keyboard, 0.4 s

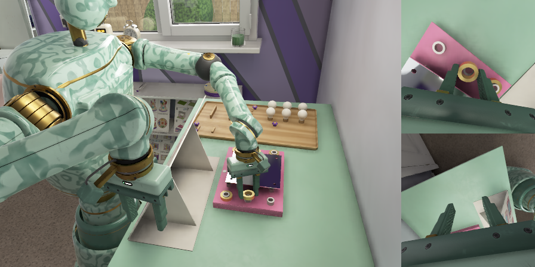R -128 417 373, 0 100 0, -92 0 39, 53. L 102 645 657, 3 98 -18, -98 -1 -20, 36. Base. Camera 700, -4 54 84, 100 7 0

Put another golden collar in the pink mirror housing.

L> a1 f12 s2 i8 j2 x10
